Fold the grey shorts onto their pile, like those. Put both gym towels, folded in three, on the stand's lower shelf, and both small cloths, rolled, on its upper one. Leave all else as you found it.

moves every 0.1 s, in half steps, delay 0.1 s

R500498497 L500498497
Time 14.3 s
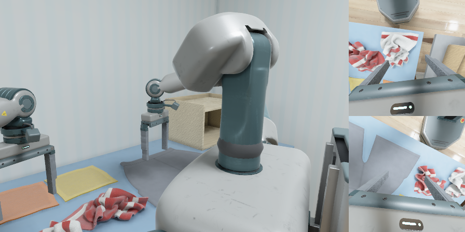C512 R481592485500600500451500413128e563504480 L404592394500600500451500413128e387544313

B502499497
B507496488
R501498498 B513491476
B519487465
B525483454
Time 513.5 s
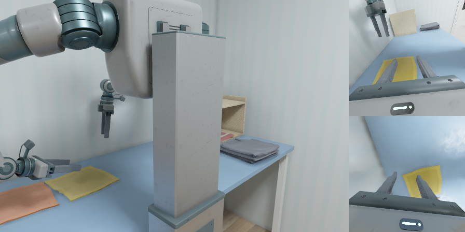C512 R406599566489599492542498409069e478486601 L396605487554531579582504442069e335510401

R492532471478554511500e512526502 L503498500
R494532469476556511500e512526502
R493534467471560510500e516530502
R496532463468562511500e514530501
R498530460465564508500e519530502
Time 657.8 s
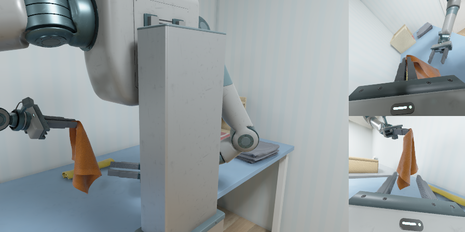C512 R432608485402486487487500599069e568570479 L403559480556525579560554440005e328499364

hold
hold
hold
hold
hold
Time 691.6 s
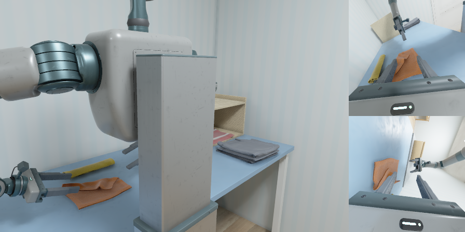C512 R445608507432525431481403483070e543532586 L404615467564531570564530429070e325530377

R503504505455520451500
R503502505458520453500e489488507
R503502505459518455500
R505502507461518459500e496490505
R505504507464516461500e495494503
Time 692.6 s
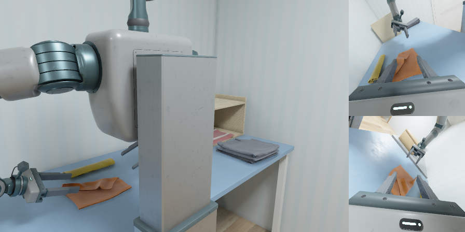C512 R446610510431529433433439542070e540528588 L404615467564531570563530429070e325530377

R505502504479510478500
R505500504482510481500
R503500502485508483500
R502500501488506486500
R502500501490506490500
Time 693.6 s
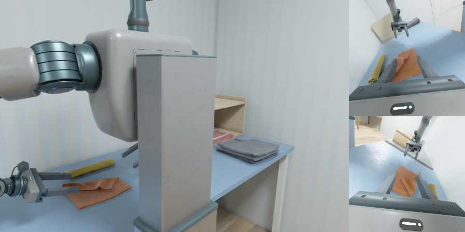C512 R447611511431531434428464559070e539527588 L404615467564531570563530429070e325530377

R498516493495502493500 L506514502497498495500
R493534489487506487500 L511528506492496491500
R490550487482508483500 L514540508487494487500
R488554486481508482500 L513542510486494486500
R488554486481508482500 L513544510487494484500
R490554484484508482500 L513544510487494484500
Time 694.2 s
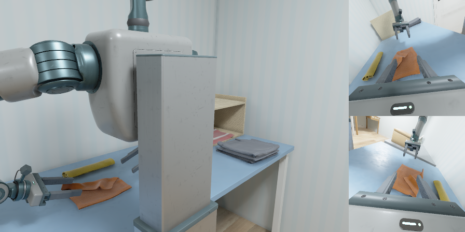C512 R445618509431531434427475564070e534532588 L405620468564531570567521429070e326534381

R488554486485508483500 L514546508487494487500
R490554484486508486500 L514546508489494488500
R488554486487506487500 L514548508490494490500
R490552487489506488500 L513544510490494490500
R492538491 L509530507
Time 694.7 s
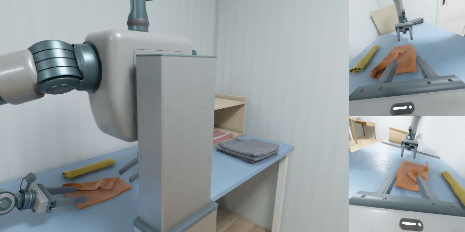C512 R443629506431531434429491570070e526541587 L408630471565531570571509430070e327542387

L505516504
hold
hold
hold
hold
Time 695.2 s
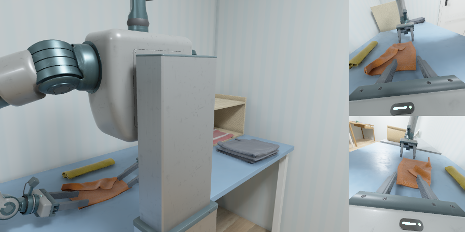C512 R442634505431531434430496571070e524545586 L409634472564531570573504432070e328545389

hold
hold
hold
L500498500
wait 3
R501502498 L501502498
R502506497 L502506497
R502508497 L504510498
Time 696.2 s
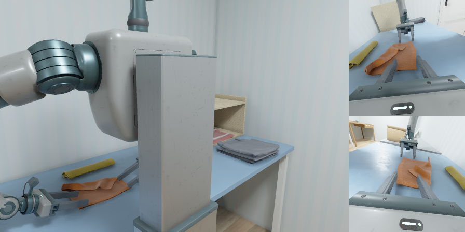C512 R442634505431531434430496571070e524545586 L408634472564531570573504432070e328545389

R504508495 L504510498
R502508497 L504510498
R502510497 L505508497
hold
hold
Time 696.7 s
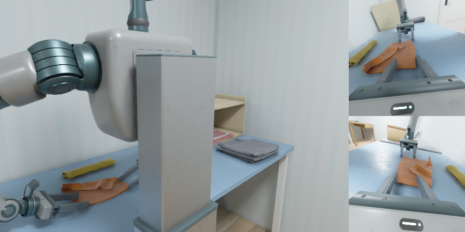C512 R442636505431531434430496571070e523547585 L409636472564531570573504432070e329547390

L501500498
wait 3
R501502498 L501500498
R501504498 L501502498
R501506498
hold
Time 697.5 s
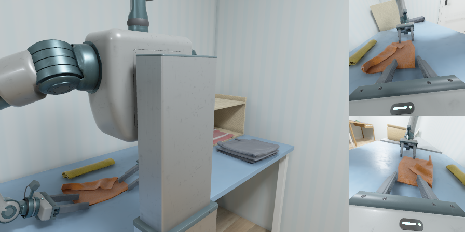C512 R442637505431531434430496571070e523547585 L409637471564531570573504432070e329548390

R501506498
L500502500
hold
hold
R501504498501500498500
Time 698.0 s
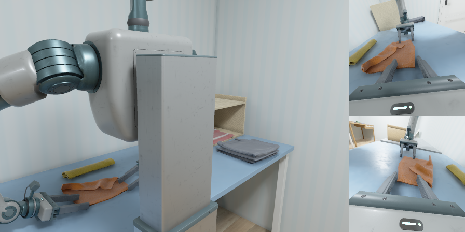C512 R442637505431530434430496571070e522548585 L409637471564531570573504432070e329548390

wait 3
L500498500
L500494500
L499492502
L499492504
L501496506
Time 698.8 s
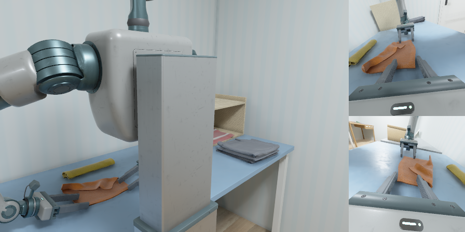C512 R442637505431530434430496571070e522548585 L409637472564531570573504432070e329547390

L501500506
L502504504
L500506503
hold
L500502500
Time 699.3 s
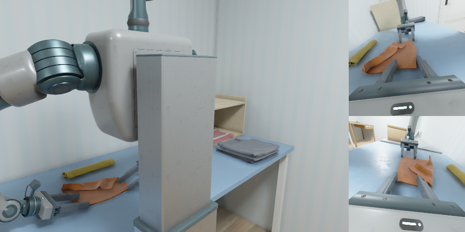C512 R442637505431530434430496571070e522548585 L409637473564531570573504432070e329548391

hold
hold
hold
L501502498
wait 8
R502504497501500498494 L501502498499500502494
hold
hold
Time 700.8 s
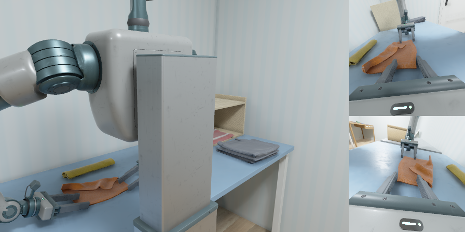C512 R442637505431530434430496571066e522548585 L409637473564530570573504432070e329548392

hold
hold
hold
R502504497501500498495 L502502497500500500495
hold
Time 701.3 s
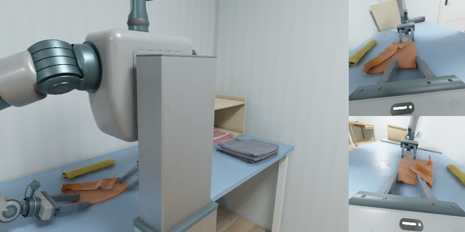C512 R442637505431530434430496571064e523548585 L409637473564531570573504431064e329548392

hold
hold
hold
hold
hold
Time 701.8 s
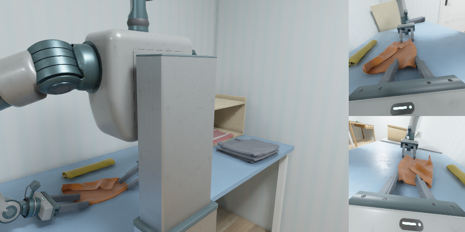C512 R442637505431530434430496571060e523548585 L409637473564530570573505431059e329548392

hold
R502504497500500497494 L502502497497500500495
R505504497 L504502495
hold
hold
hold
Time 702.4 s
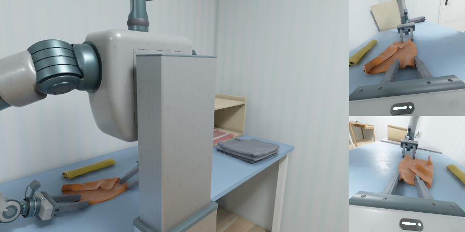C512 R442637505431530434430496571054e523548585 L409637473564531570573504432054e329548391

R504504498501500498495 L502502497500500500495
hold
R505504497
L502502497
L502502497497500500500
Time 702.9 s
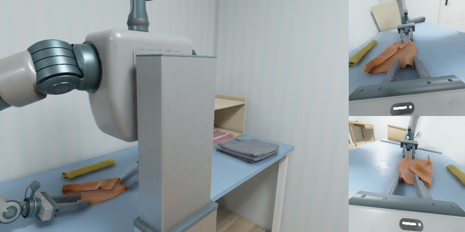C512 R442637505431530434430495571049e523548585 L409637473564530571573505432049e330548391

hold
hold
hold
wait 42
R504504498500500497494 L502502497499500502494
hold
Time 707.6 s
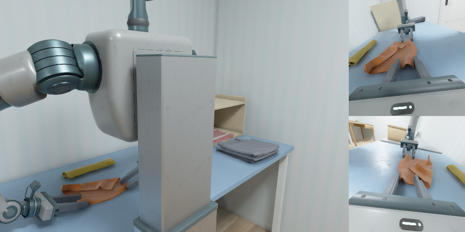C512 R443637504431530434430495571049e523548585 L409637473564530571573505432049e329548391

hold
hold
hold
R505504497500500497495 L504502495498502499495
hold
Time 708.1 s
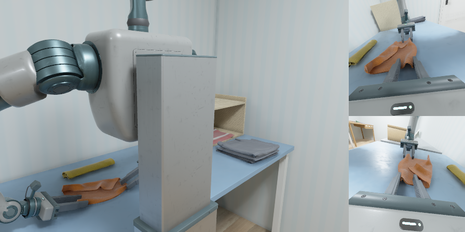C512 R443637504431530434430495571038e523548585 L409637473564531571573505432039e330548391

L504502495
hold
hold
R505504497501500498494 L502502497497500500494
hold
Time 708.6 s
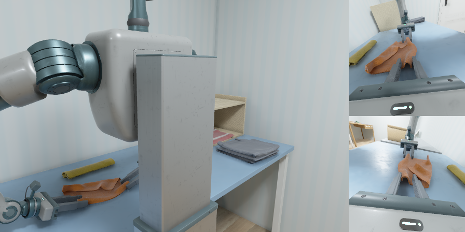C512 R443637504431530434430496572033e523548584 L409637472564530570573505431033e329548391

L502502494
hold
hold
R504504498500500497495 L502502497499500502495
L502502497
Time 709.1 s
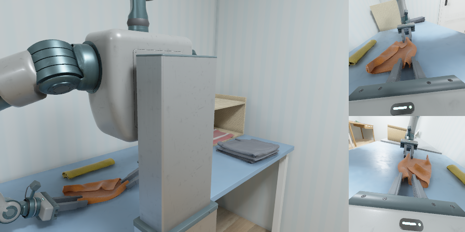C512 R443637504431530435430495572028e524548584 L410637472564530570573504432028e329548391

R505506497
hold
hold
hold
R504504498501500496495 L502502497498500499495
hold
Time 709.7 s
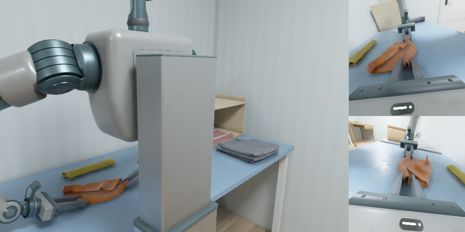C512 R443637504430530435430495572028e524549584 L410637472564531570573505432028e330548390

L504502495
R504506498
R504506498501498498495 L504502495499500502495
R505506497
hold
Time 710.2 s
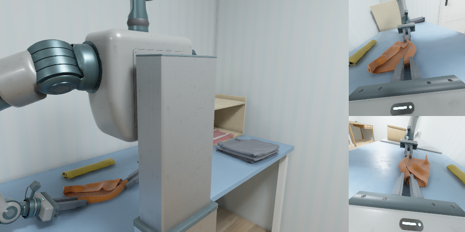C512 R443637504431530435430496572019e524548584 L410637472564530571573504432019e330548390

hold
R505506497501500496495 L502502497497502500495
L504502495
R507506498
L504502495500500500500
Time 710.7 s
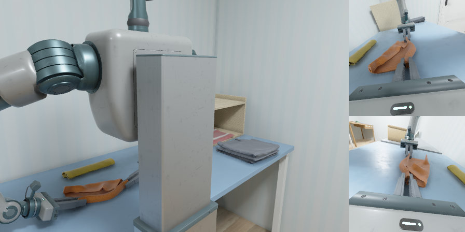C512 R443637504431530434430495572014e524548584 L410637472564531570573504432014e329548390

R507506498500500497495 L502502497500500500496
hold
L502504497499500502497
hold
R504506498502500497497
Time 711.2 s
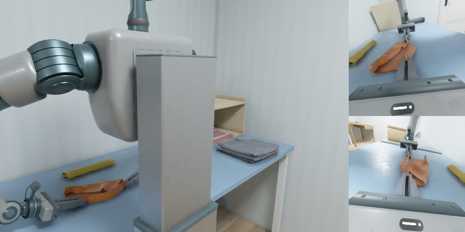C512 R444637504431530434430496572009e524549584 L410637471564530570573504432007e330549390

R505506497
R505506497502500497497 L504502495497500500497
hold
hold
hold
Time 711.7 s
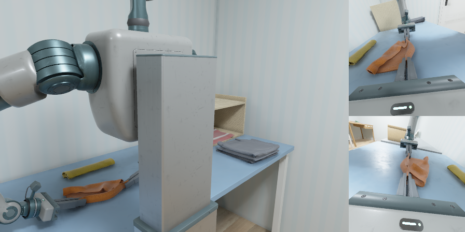C512 R444637503430530435431495572005e525549584 L410637471564530571573504432005e330549390

hold
R504506498500498497504 L502504497499502502504
hold
hold
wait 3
R506492499506502502500 L501488496503498505500
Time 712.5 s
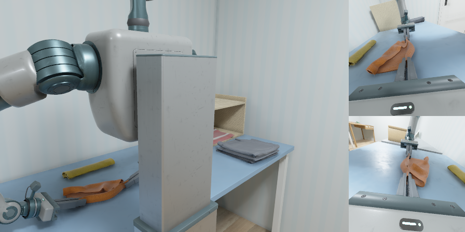C512 R444637503431530434430496571005e524548584 L410637471564530570573505432005e330548390

R506476502512504507500 L499474494509498507500
R503460502516504512500 L498458496516498512500
R502450504519504518500 L498450496519500518500
R500444503521502522500 L498444499522500520500
R500442503523500523500 L497442500524500522500
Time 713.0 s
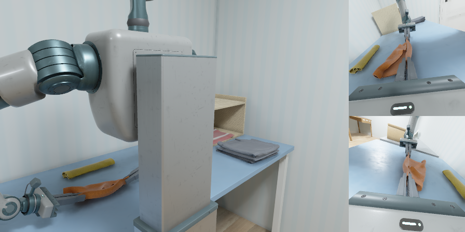C512 R444631504427531438432484572005e532546584 L410631471561530573573516433005e330547383

R498438503526500526500 L496438502527500524500
R498438503527500527500 L498436503529500528500
R498438503530500529500 L498438503530500529500
R498440503529500531500 L496440502530500529500
R496442505529500531500 L496442502530500529500
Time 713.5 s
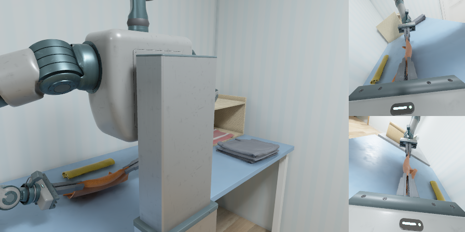C512 R444619505422528444437459566005e544543581 L409619471556526579567541438005e332544371

R496442505529500531500 L496442502532500531500
R496444505532500531500 L498444503532500531500
R496444505533500532500 L498446503533498532500
R496446505532500533500 L498446503533498532500
R496446505534498535500 L496446502535498533500
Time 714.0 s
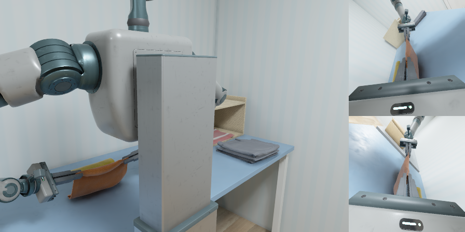C512 R443607506417522449449433554005e555542578 L408607472551520584555567451005e335542361

R496448505534498535500 L495448503535500533500
R493452505534498535500 L496452505535500533500
R495456503534500535500 L496456505535500533500
R496460505534500535500 L498460503535498533500
R496462505534500535500 L496462502535498533500
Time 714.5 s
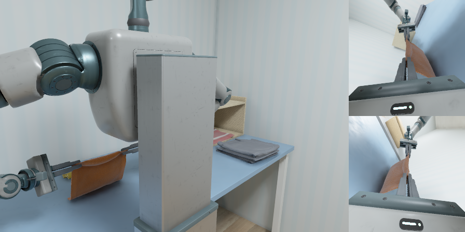C512 R441597507413513453468412535005e560541575 L407597473547510588537588470005e338543354

R496466505532500533500 L498466503533500532500
R495466503532500533500 L496466505533500532500
R496468505532500533500 L496468505535500533500
R496470505534500535500 L496470502535500533500e500504503
R498472503534500535500 L496472502534500535500
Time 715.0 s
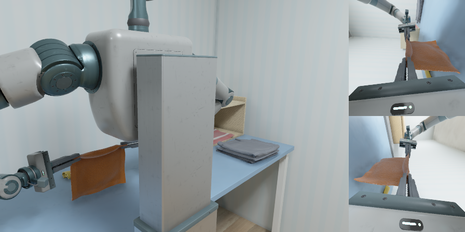C512 R440591508411503455490401512005e563542573 L406590474546500589515599493005e340544352

R498476503534502535500 L498476503534500535500
R498478503534502535500 L496478505534500535500
R499484502534500535500 L498484503535500533500
R499488502532500533500 L499488502533500532500
R500492500523500523500 L500492500524500522500
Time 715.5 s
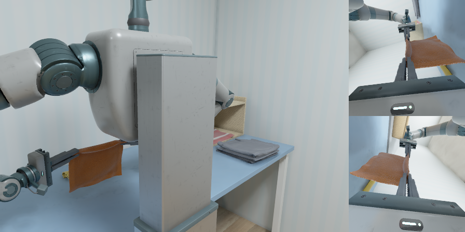C512 R439586509411492454514402488005e563545572 L405586475547489588491598517005e341546353

L501496498513500513500
hold
hold
R501500498502500501500
hold
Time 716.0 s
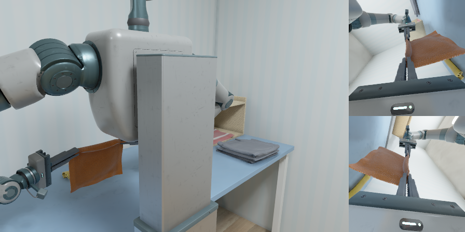C512 R439586509412489454522404481005e562546571 L405585475548486587483596524005e341547354

hold
hold
hold
hold
hold
